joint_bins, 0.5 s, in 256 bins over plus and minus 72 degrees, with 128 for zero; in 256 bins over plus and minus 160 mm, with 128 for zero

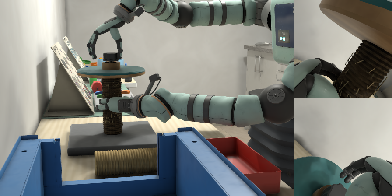R joints 88 29 -57 70 79 -100 91, 645 -43 1058, 1 0 -100, 100 -9 1, 58, tips 21 1 104, 18 72 105, 4 71 105. L joints 46 16 -36 66 78 -13 47, 630 -41 916, 14 -97 -20, -99 -15 0, 49, tips 13 -8 105, 18 -70 105, 4 -70 106. Torso joints 263. Base. Camera 707 1098 1152, -15 -97 -19, -99 16 -1

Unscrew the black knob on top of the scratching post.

128 129 128 129 128 128 128 140 122 133 128 128 128 128 128 128 128 128 128 128 128 128 128 128 108 128 128 128 128 128 128 128 128 128 128 128 128 128
